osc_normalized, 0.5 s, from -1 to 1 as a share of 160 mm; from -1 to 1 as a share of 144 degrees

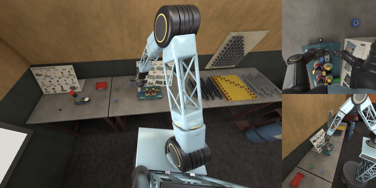R 632 275 962, 12 13 -99, 99 4 12, 19, tips 0 -22 158, 30 124 157, 0 20 160, -30 125 157. Base. Camera 11 209 1768, 56 4 -83, 7 -100 0

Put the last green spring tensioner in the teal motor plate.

[-0.005, 0.515, -0.036, -0.016, -0.019, 0.325, 0.76, 0.000, 0.000, 0.000, 0.000, 0.000, 0.000, 0.000, 0.000, 0.000, 0.000, 0.000, 0.000, 0.000, 0.000, 0.000]
